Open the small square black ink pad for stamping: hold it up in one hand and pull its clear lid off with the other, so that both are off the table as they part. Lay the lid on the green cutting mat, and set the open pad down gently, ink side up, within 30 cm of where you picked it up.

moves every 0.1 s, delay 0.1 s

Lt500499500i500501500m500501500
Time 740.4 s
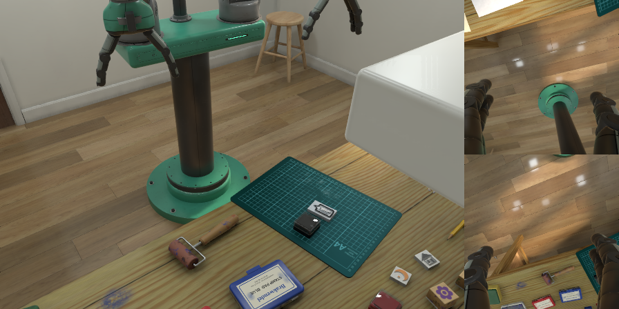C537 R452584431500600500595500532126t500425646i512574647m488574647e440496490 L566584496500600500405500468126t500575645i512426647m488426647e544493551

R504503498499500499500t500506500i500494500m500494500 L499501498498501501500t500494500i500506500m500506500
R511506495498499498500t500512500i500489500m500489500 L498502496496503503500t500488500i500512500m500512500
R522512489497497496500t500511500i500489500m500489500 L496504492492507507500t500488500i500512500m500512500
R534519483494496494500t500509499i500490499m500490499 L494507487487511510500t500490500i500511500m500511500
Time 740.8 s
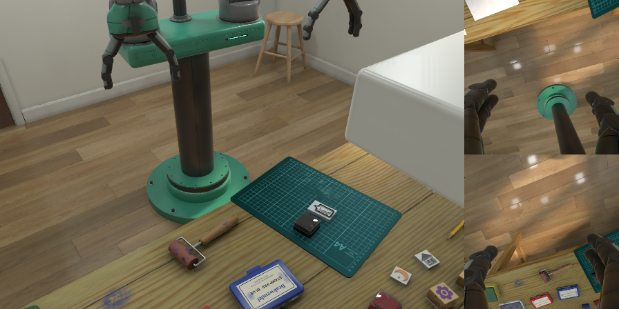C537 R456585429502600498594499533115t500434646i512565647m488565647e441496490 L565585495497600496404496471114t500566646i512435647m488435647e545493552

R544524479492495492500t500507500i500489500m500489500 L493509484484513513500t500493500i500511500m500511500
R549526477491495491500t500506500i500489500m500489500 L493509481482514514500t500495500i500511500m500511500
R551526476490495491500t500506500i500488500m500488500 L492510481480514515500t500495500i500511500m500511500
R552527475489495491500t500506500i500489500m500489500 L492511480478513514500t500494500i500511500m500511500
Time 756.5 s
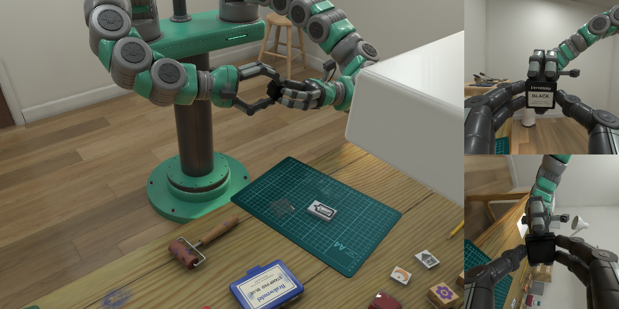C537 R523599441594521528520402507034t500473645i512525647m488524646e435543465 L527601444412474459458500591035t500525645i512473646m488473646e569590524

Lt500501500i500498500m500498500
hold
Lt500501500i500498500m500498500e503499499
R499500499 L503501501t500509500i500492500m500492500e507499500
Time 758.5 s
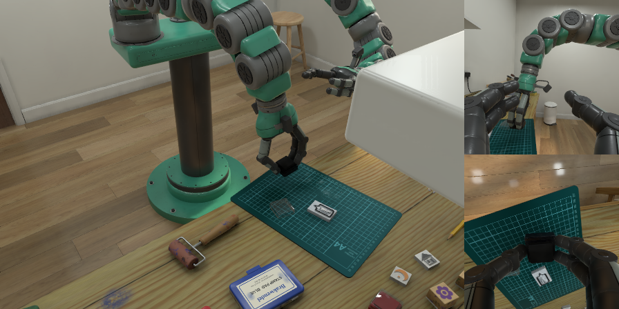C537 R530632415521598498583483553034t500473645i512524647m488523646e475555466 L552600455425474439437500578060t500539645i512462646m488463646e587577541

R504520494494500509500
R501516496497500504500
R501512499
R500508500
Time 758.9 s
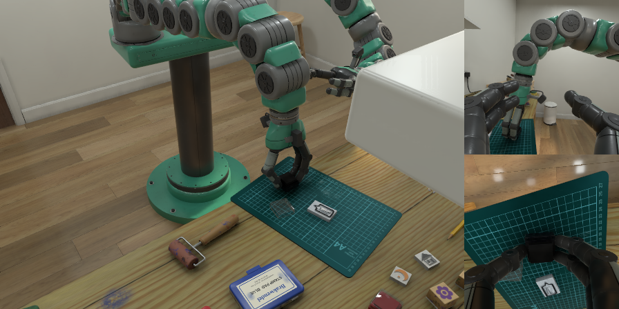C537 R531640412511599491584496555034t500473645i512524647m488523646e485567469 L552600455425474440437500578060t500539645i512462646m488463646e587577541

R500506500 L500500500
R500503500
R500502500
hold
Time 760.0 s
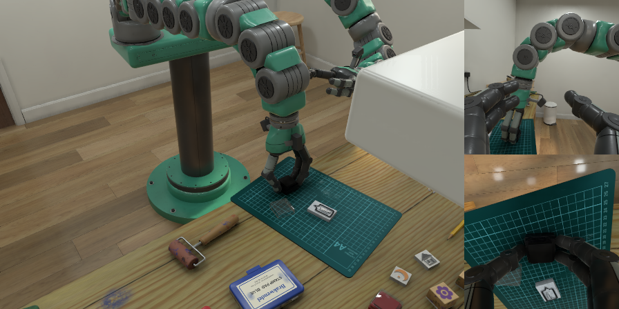C537 R531642412511599490583496555038t500471646i512526647m488525646e485567469 L552600455425474440437500578060t500539645i512462646m488463646e587577541

Rt500497500
Rt500497500i500503500m500502500
Rt500496500m500501500
Ri500503500
R499500500t500492500i500508500m500505500
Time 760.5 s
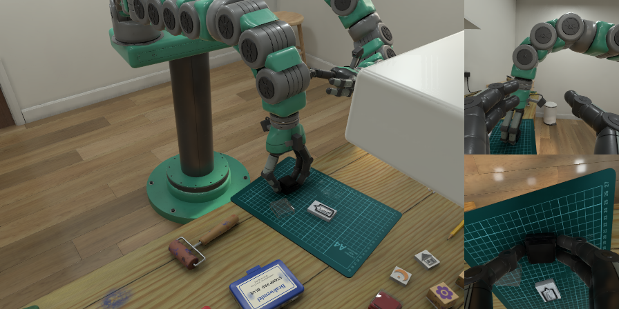C537 R531642412510599490584497555042t500469645i512528646m488527646e485567469 L552600455425474440437500578060t500539645i512462646m488463646e587577541

R499498500t500485500i500515500m500511500
R500493500t500480499i500518499m500514500
R500487500t500490500i500510500m500511500
R499481502t500499500i500503500m500507500
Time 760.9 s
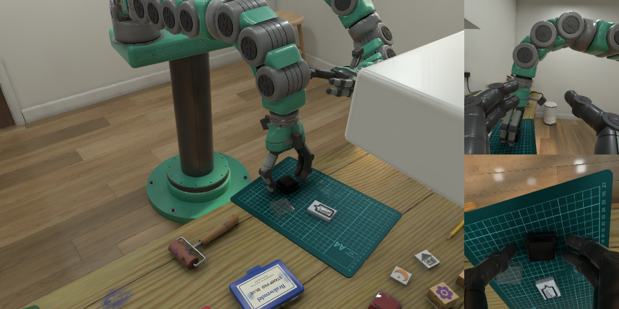C537 R531640412510599491584496555070t500453645i512543646m488538646e485566469 L552600455425474440437500578060t500539645i512462646m488463646e587577541

R497477505
R495472509t500504500
R491468512
R489466515
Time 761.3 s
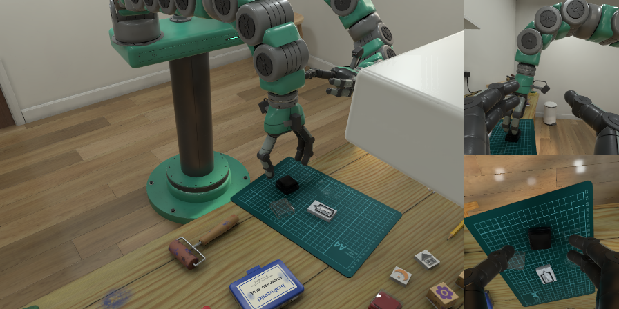C537 R529629415511599490584497555071t500455645i512544646m488543646e483556471 L552600455425474440437500578060t500539645i512462646m488463646e587577541

R490467515
R491472513
R494479509
R497488505
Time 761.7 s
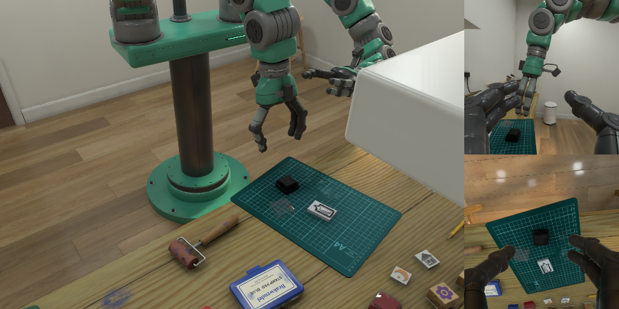C537 R525617421511599490584496555070t500456645i512543647m488543646e480537477 L552600455425474440437500578060t500539645i512462646m488463646e587577541

R499495502
hold
hold
hold
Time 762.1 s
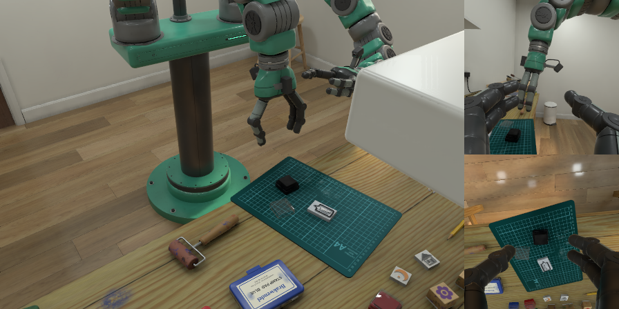C537 R525615422511599490584496555070t500456645i512543647m488543646e479534478 L552600455425474440437500578060t500539645i512462646m488463646e587577541

hold
hold
hold
hold
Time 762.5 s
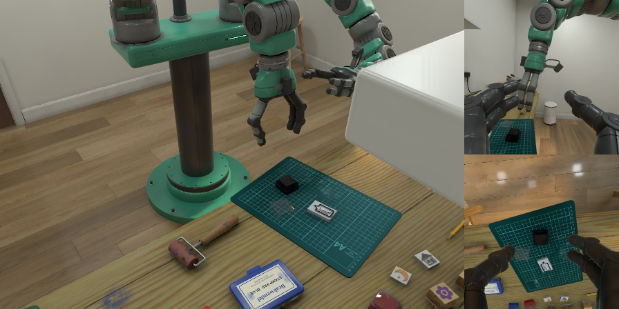C537 R525615422511599491584496555070t500456645i512543647m488543646e479534478 L552600455425474440437500578060t500539645i512462646m488463646e587577541

hold
hold
hold
hold
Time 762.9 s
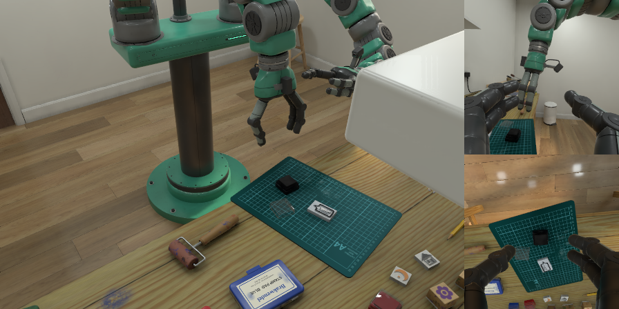C537 R525615422511599491584496555070t500456645i512543647m488543646e479534478 L552600455425474440437500578060t500539645i512462646m488463646e587577541

done
